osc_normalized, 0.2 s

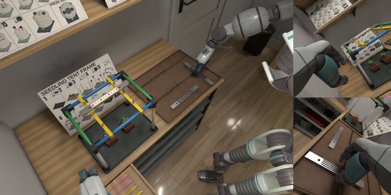R 236 -594 54, 6 -1 -100, 72 69 3, 37, tips 22 29 153, 33 86 154, 9 87 154. L 711 200 334, 26 -33 -91, -58 70 -42, 36, tips 21 -30 153, 33 -86 155, 9 -86 154. Base. Camera 532 303 1003, 4 -57 -82, -100 -6 -1

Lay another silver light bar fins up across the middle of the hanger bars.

[0.000, 0.000, 0.000, 0.000, 0.000, 0.000, 0.38, 0.000, 0.000, 0.000, 0.000, 0.000, 0.000, 0.000, 0.000, 0.000, 0.000, 0.000, 0.000, 0.000, 0.000, 0.000, 0.40, 0.000, 0.000, 0.000, 0.000, 0.000, 0.000, 0.000, 0.000, 0.000, 0.000, 0.000, 0.000]
